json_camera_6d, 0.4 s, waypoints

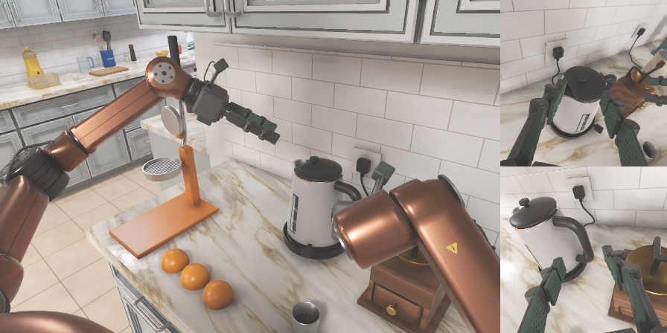R 215 97 681, 26 7 96, 96 7 -26, 60. L 44 -85 826, 88 42 24, 3 45 -89, 55. Camera 1545, -7 -88 -46
{"right": {"position": [0.215, 0.097, 0.681], "rotation": [0.082, -0.995, 0.049, 0.963, 0.066, -0.260], "gripper": 0.060}, "left": {"position": [0.044, -0.085, 0.826], "rotation": [0.481, -0.790, -0.380, 0.030, 0.448, -0.893], "gripper": 0.055}}

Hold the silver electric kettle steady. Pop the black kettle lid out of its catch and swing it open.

{"right": {"position": [0.231, 0.107, 0.753], "rotation": [0.138, -0.984, 0.113, 0.944, 0.096, -0.316], "gripper": 0.060}, "left": {"position": [0.102, -0.059, 0.842], "rotation": [0.551, -0.745, -0.375, 0.017, 0.460, -0.888], "gripper": 0.055}}
